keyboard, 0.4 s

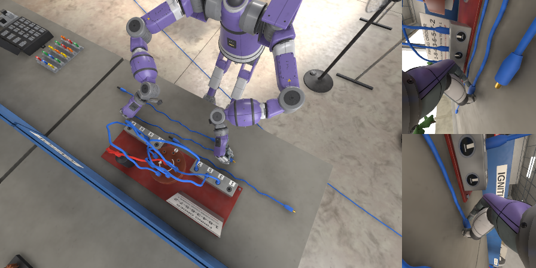R -408 857 487, -62 71 33, -47 0 -88, 12, tips 15 28 124, 15 66 125, 7 43 73, -10 40 66. L 124 856 229, 62 70 -36, 51 -1 86, 13, tips 15 -27 124, 15 -66 126, 7 -44 74, -10 -40 66. Base. Camera 871, -1 92 39, 100 1 0

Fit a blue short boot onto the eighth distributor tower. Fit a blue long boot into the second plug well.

R> x8 thumb -1 5 0 index 1 -6 0 L> f1 x10 thumb 0 -7 0 index 1 8 0
